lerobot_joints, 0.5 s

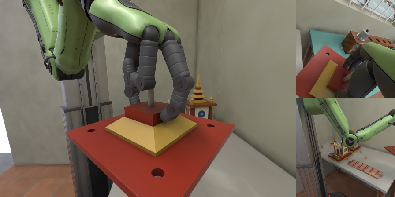R joints 21 -4 100 -85 -6, 581 -118 311, -1 1 -100, 99 11 -1, 46, tips 16 16 124, 24 78 125, 6 78 125, -10 35 64. Torso joints 927. Base. Camera 713 -236 354, -74 64 -19, 66 75 -3
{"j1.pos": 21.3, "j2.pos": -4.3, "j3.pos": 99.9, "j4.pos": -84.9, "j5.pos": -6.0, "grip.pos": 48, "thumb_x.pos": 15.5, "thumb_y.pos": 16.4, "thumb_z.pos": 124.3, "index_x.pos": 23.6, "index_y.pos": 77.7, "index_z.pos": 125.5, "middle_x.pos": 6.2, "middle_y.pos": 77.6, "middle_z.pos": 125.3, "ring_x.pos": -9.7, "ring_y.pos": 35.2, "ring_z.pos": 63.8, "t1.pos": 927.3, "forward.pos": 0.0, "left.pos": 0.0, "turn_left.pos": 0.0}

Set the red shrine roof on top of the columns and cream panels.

{"j1.pos": 21.4, "j2.pos": -4.4, "j3.pos": 100.1, "j4.pos": -85.0, "j5.pos": -6.0, "grip.pos": 33, "thumb_x.pos": 17.3, "thumb_y.pos": 42.3, "thumb_z.pos": 118.2, "index_x.pos": 22.4, "index_y.pos": 63.9, "index_z.pos": 123.3, "middle_x.pos": 6.1, "middle_y.pos": 65.0, "middle_z.pos": 121.8, "ring_x.pos": -9.7, "ring_y.pos": 35.6, "ring_z.pos": 63.5, "t1.pos": 927.4, "forward.pos": -141.0, "left.pos": 0.0, "turn_left.pos": 0.1}
